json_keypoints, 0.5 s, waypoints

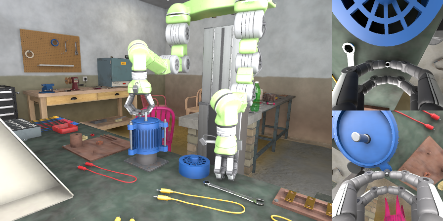R 477 -81 173, -7 -6 -100, 61 -79 0, 8, tips 19 -13 131, 18 12 131, -18 6 131, -18 -7 131. L 434 296 3, -2 8 -100, -98 -22 0, 6, tips 19 11 131, 18 -12 131, -18 -6 131, -18 6 130. Base. Camera 1076 573 356, -75 -64 -18, -65 76 1
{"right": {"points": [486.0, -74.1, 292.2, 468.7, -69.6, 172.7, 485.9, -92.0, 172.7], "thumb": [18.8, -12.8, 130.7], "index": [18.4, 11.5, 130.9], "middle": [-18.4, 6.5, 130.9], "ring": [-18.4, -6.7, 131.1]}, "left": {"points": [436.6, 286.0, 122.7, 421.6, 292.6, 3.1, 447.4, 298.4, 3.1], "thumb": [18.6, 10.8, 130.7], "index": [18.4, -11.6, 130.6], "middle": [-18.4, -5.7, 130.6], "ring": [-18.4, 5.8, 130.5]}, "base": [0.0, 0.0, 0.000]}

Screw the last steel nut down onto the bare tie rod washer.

{"right": {"points": [484.4, -67.3, 292.7, 476.8, -54.8, 173.2, 471.0, -73.9, 173.2], "thumb": [18.8, -6.5, 127.9], "index": [18.4, 3.3, 127.1], "middle": [-18.4, 1.1, 126.7], "ring": [-18.4, -0.2, 126.8]}, "left": {"points": [436.3, 286.6, 123.0, 424.5, 293.9, 3.4, 444.0, 298.3, 3.4], "thumb": [18.6, 6.7, 128.4], "index": [18.4, -4.7, 126.4], "middle": [-18.4, 0.4, 127.0], "ring": [-18.4, -0.8, 127.2]}, "base": [-0.6, -0.3, 0.000]}
